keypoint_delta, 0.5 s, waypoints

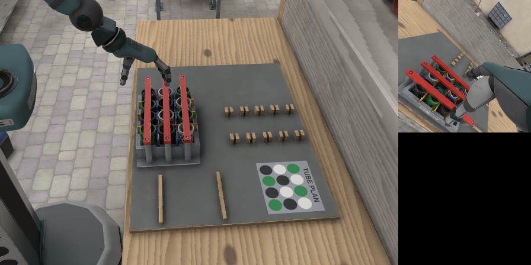R -137 626 809, 0 100 0, 100 0 10, 96, tips 15 -12 123, 21 106 124, 4 107 125. Base. Camera 843, 1 71 70, 100 -2 0

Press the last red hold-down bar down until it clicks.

done
